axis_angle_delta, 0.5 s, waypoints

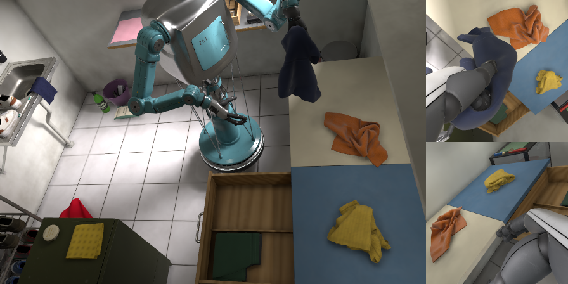R 422 -172 1021, 30 82 -49, 84 -47 -26, 96, tips 15 -12 123, 21 103 125, 4 106 126. L 574 60 1275, 64 -76 -7, 4 -5 100, 0, tips 54 -100 78, 23 -47 56, 5 -46 55. Base. Camera 1187 -763 2121, -54 28 -79, 70 67 -24

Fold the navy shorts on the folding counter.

right position: 0.0 0.0 0.0; thumb: 0.1 0.0 0.0; index: 0.0 0.2 -0.1; middle: 0.0 0.0 0.0
left position: 0.1 0.1 0.0; rotation: 0.16 0.98 0.07 0.1; thumb: 0.0 0.0 0.0; index: 0.0 -0.3 -0.1; middle: 0.0 -0.3 -0.3
base: 8.0 -5.3 17.7
